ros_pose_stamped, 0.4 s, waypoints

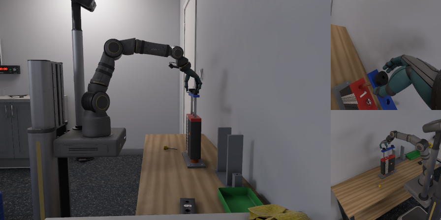R 537 174 380, 0 0 -100, 91 41 0, 50, tips 12 7 104, 20 70 105, 5 71 105. Base. Camera 346 -1184 438, 3 99 -13, 100 -3 0
pose: {position: {x: 0.5367, y: 0.1742, z: 0.3804}, orientation: {x: 0.545, y: 0.839, z: 0.000, w: 0.001}}
gripper: {position: 0.0503}
thumb: {thumb_x: 0.0118, thumb_y: 0.0075, thumb_z: 0.1045}
index: {index_x: 0.0202, index_y: 0.0702, index_z: 0.1054}
middle: {middle_x: 0.0051, middle_y: 0.0707, middle_z: 0.1051}
base: {forward: 0.0000, left: 0.0000, turn_left: 0.000}

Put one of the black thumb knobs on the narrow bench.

pose: {position: {x: 0.5369, y: 0.1730, z: 0.3807}, orientation: {x: 0.545, y: 0.839, z: 0.000, w: 0.000}}
gripper: {position: 0.0390}
thumb: {thumb_x: 0.0123, thumb_y: 0.0131, thumb_z: 0.1045}
index: {index_x: 0.0202, index_y: 0.0651, index_z: 0.1054}
middle: {middle_x: 0.0051, middle_y: 0.0656, middle_z: 0.1051}
